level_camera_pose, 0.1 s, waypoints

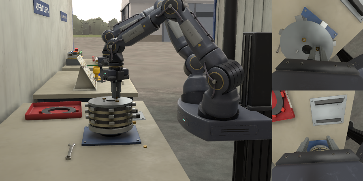R -140 247 1666, 0 100 0, 99 0 10, 62. L -90 286 1450, 0 100 0, 81 0 59, 13. Base. Camera 1289, 0 18 98, 100 0 0
R465562667500600500599500510062 L477571612500600500581500559013 B500500500

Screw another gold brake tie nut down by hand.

R465562666500600500599500511062 L477572612500600500582500557008
